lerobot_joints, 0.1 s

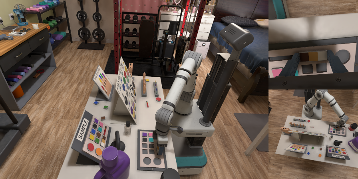R joints -56 23 98 4 58 -122, 345 451 829, -4 5 -100, 7 100 5, 64. Torso joints 285. Camera 553 981 1607, -7 -80 -59, -100 5 5
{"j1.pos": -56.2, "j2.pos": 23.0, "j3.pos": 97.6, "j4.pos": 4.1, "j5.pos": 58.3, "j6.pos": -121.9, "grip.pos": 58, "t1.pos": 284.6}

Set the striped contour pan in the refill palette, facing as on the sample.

{"j1.pos": -56.3, "j2.pos": 23.3, "j3.pos": 97.9, "j4.pos": 3.8, "j5.pos": 58.2, "j6.pos": -121.7, "grip.pos": 72, "t1.pos": 284.3}
